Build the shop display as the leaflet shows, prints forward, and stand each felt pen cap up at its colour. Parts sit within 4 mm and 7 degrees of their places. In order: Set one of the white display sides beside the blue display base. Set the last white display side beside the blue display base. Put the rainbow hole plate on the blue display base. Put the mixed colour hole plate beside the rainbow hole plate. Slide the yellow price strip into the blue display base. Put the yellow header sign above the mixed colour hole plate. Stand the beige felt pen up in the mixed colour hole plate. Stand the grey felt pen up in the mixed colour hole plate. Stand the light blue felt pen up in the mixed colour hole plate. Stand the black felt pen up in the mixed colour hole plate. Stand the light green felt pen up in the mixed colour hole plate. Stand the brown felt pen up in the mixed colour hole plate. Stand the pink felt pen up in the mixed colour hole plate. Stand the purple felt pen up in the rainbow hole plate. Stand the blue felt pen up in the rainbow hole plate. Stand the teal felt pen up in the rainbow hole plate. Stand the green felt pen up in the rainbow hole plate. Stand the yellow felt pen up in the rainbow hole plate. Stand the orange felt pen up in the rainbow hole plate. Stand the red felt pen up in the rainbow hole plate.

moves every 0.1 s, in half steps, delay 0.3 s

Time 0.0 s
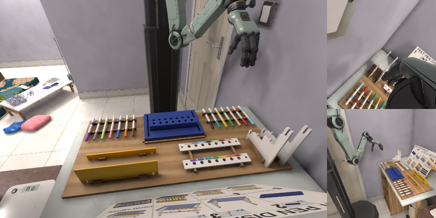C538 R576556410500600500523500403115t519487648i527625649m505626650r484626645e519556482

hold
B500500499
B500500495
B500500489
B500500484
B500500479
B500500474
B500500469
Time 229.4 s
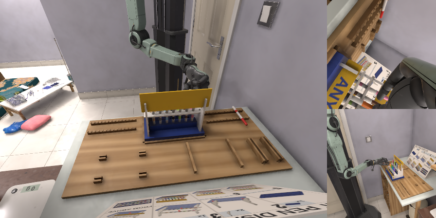C538 R526587382449516415585496448002t520541648i521572650m508553585r487548577e460558495

R565510486529484493500t500499500
R572512492530484495500
R571514494531484497500
R569512491532482494500
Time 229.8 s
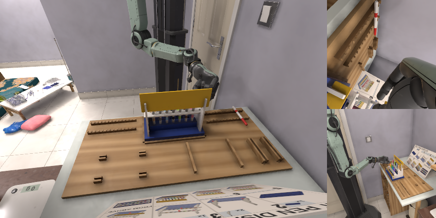C538 R538589378461534414591500458002t520541648i521572650m508552589r487548579e465558491

R568510487531482492500
R565510486531482492500
R566512488532480494500
R564512488531480492500
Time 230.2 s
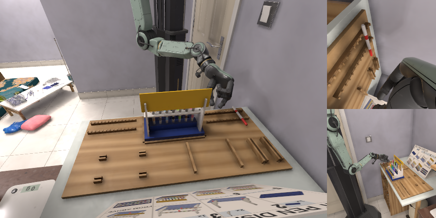C538 R554593376473554420595505471003t519540648i521572650m508552589r487548579e475557483

R562514489533480492500
R558514489533478492500
R555514487531478492500
R551516489529480493500
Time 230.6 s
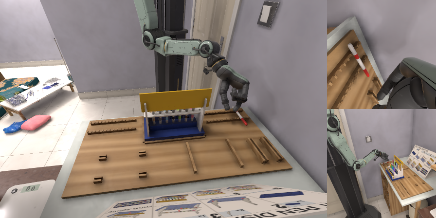C538 R570596374486572432599506486003t519540648i521572650m508552589r487548579e484553472

R548520490528480494500
R532530494521486494500
R516540496513492495500
R504532500507496497500
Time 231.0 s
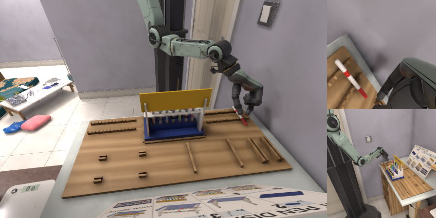C538 R582600372500585448600503503003t519540648i521572650m508552589r487548579e494547460

R498514501
hold
hold
R498504501500502500500
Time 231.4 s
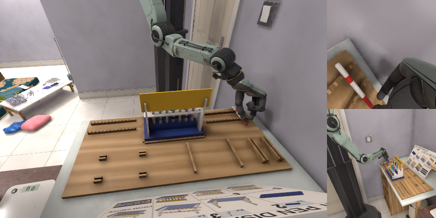C538 R585606372503588453600500507003t519540648i521572650m508552589r487548579e496544456

R498510501500504500500
R500516500
R500520500500502500500
R500520500
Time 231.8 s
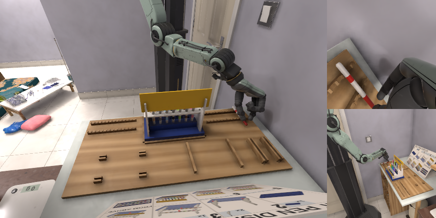C538 R584607372503588453600500506003t519540648i521572650m508552589r487548579e495544456

R498520501
R500512500
hold
R501500502
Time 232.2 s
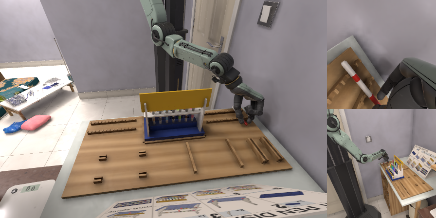C538 R584612372502588453600500505003t519540648i521572650m508552589r487548579e496544456

Rt500501500i500498500
Rt500505500i501495500
hold
Rt500504500i501495500
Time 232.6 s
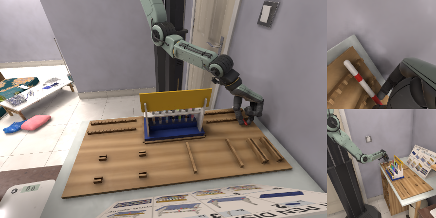C538 R584612372502588453600500505003t519540648i521572650m508552589r487548579e496544456

Rt500502499i500497499
Rt501505498i501493497m500500497r500500497
R498496501m500500496r500500496
R498478501t501507498i501493498
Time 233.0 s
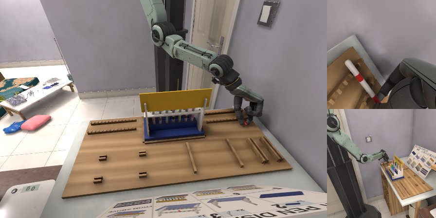C538 R584612372502588453600500505000t519543649i522568651m508552589r487548579e496544456

R496458500496502501500m500500496r500500497
R487450501484506504500m500500496r500500497
R478454504474510506500m500500496r500500497
R468464506471512507500m500500496r500501497
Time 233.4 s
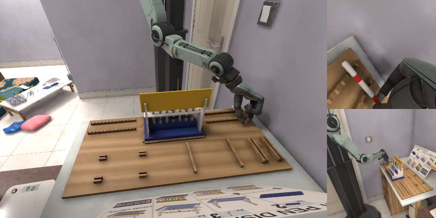C538 R583606372501587451600501504000t520543648i522568650m508553584r487548575e495545457

R464470507466514507500
R464474507464514507500m500501497r500501498
R462476508464512507500
R460476507464512507500r500501498
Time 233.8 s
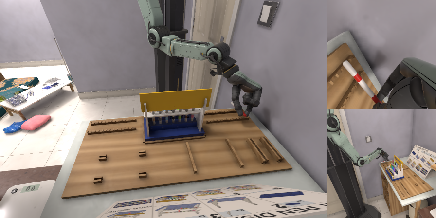C538 R577599372494576435600504495000t520543648i522567650m508553580r487549572e489551467

R455476506464512507500
R455474506462512506500
R453474505462510506500
R453472505464508507500
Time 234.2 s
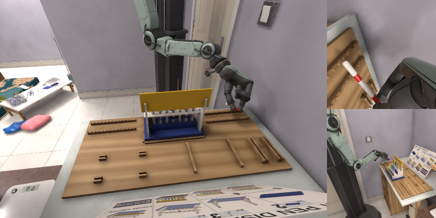C538 R568592373484556419599506485000t520543648i522567650m508554578r487550570e481555477

R453474505466508507500
R453474507466510507500
R453474507467508508500
R455472506467508508500
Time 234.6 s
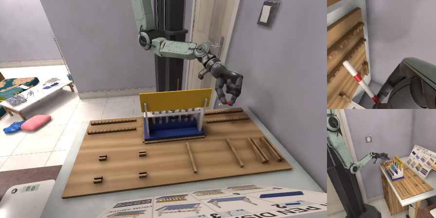C538 R555584373475529408597505475000t520543648i522567650m508554578r487550569e473557484

R454474509466508507500
R457474510466508507500
R456476508467506508500
R457478510467506508500
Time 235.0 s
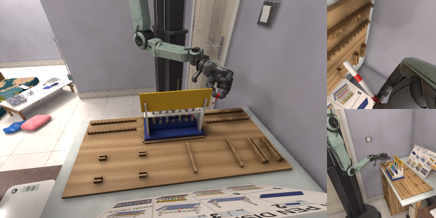C538 R546578375470508405595503470000t520543648i522567650m508554578r487550569e467558490

R456478513466506507500
R456476513464506507500
R453478512464508507500
R452486510466506507500
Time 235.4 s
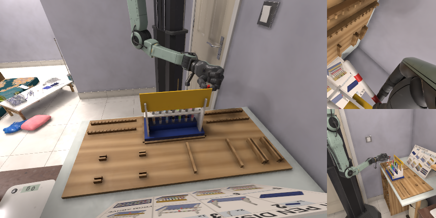C538 R537571377466484407594499465000t520543648i522567650m508554578r487550569e462558493

R459496509468504506500
R471514509476504505500
R485528506486502503500
R494522502
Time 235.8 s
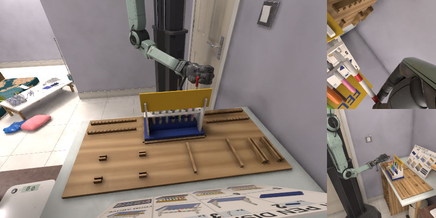C538 R527567380464460416593494463000t520543648i522567650m508554578r487550569e460558495

hold
hold
hold
hold
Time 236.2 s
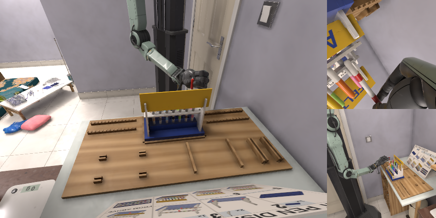C538 R525570381464454419592493462000t520543648i522567650m508554578r487550569e461558494

R500502500499502503500
R500506500500504504500
R500508500
R500510500
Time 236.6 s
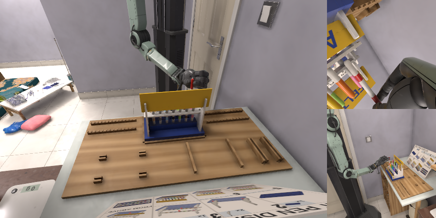C538 R525570381463454419592494462000t520543648i522567650m508554578r487550569e462558494

R500510500
R500512500
R500510500
R500508500
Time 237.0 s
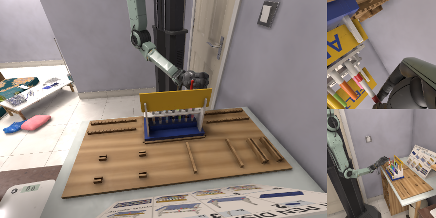C538 R525573381463453420592495461000t520543648i522567650m508554578r487550569e462558493

hold
hold
hold
R500526500
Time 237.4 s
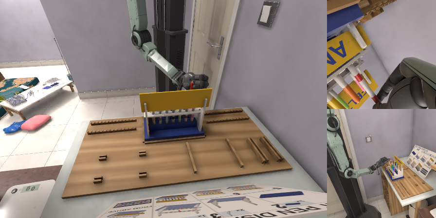C538 R525574381463453420592495461000t520543648i522567650m508554578r487550569e463558492

R500554500
R500558500
R502546499t501505499i501495499
R500534500t500502500i500498500
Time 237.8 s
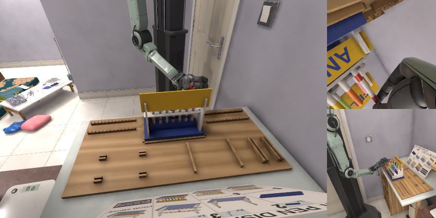C538 R525580381463453420592495461000t520543648i522567650m508554578r487550569e466558490

R500522500t500499500i500501500
R500510500
R500502500t500499499i500501499
Rt500499500i500501500
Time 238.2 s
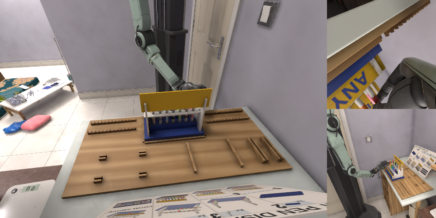C538 R525588381463453420592495461000t519542649i522568651m508554578r487550569e470557486

Rt500498500i499502500
hold
R502498506t500499500i499503500m500500502r500499503
R505496513i500502500m500498504r500499504
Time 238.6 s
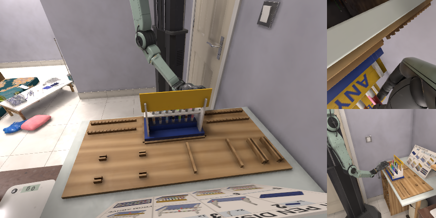C538 R525588381463453420592495461002t519540648i522570650m508554578r487550569e471557486

R510492520t500501500m500499506r500499506
R512488525m500499506r500499506
R514472531493496503500t500497500i499504500m500500506r500499505
R514448537486492508500t500493500i499507500m500499504r500499504
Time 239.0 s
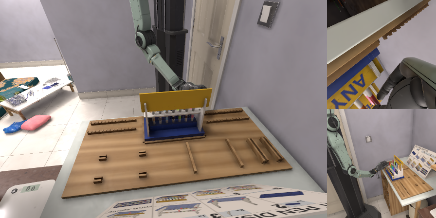C538 R526588383463454420592495461003t519540648i521572650m508552582r487549573e469557487

R512440536485490510500t500490500i498510500m500500503r500500502
R510448531485490510500t501489500i499511499m500501502
R505466519490494506500t500493500r500500501
R503486507494498502500t500496500
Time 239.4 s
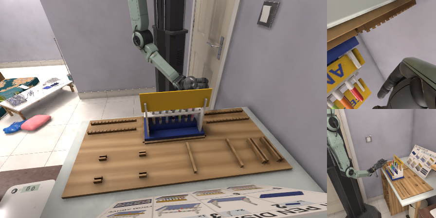C538 R529578391469446422594496466012t519534649i520578650m508552588r487548579e463558493

Ri500501500
hold
hold
hold
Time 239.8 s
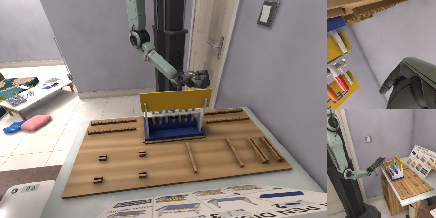C538 R530573394473442424595497468023t519527648i520586649m508553589r487548580e461558495

hold
hold
hold
hold
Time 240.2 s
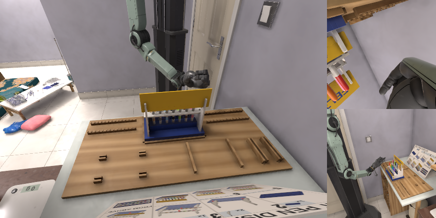C538 R530573394472441424595497468023t519527649i520586650m508553589r487548580e461558494

hold
hold
hold
hold
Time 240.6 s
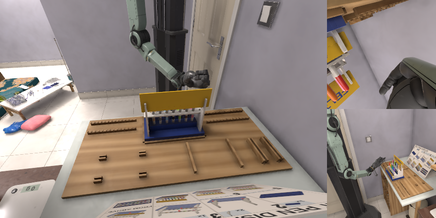C538 R530573393472441424595497468023t519527649i520586650m508553589r487548580e461558494

hold
hold
hold
hold
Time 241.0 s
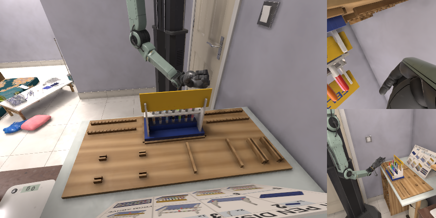C538 R530573393472441424595497468023t519527649i520586650m508553589r487548580e461558494

done
